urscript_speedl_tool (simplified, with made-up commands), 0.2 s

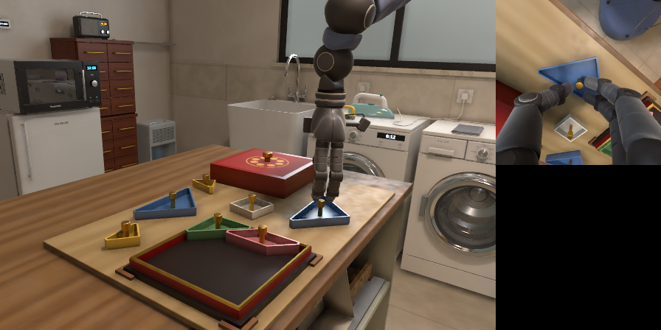R 168 273 777, 0 100 0, -3 0 -100, 18, tips 0 -21 177, 15 20 178, -15 19 178. Camera 352, 1 28 96, 100 -3 0

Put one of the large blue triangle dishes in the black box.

speedl(in_tool([0.002, -0.003, 0.068, 0.00, 0.00, 0.00]), a=5)
rq_move(226)
set_thumb([0.000, 0.000, 0.000])
set_index([0.000, 0.000, 0.000])
set_middle([0.000, 0.000, 0.000])
